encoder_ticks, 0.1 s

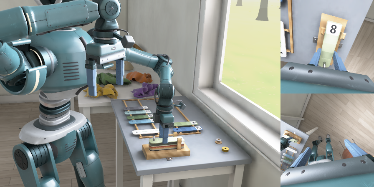R joints 130 45 -100 109 -58 98 -116, 376 -179 412, 0 0 -100, 0 -100 0, 110. L joints 55 57 -78 120 -115 84 107, 360 224 73, 1 0 -100, 70 -71 1, 39. Torso joints 466. Base. Camera 869 -810 668, -49 81 -33, 85 53 3
3525,2565,905,3292,1389,3166,724,110,2677,2698,1162,3414,741,3004,3261,39,466,0,0,2048

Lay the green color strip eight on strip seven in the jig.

3525,2565,905,3292,1389,3165,724,110,2666,2694,1156,3404,728,2990,3259,52,466,0,0,2048
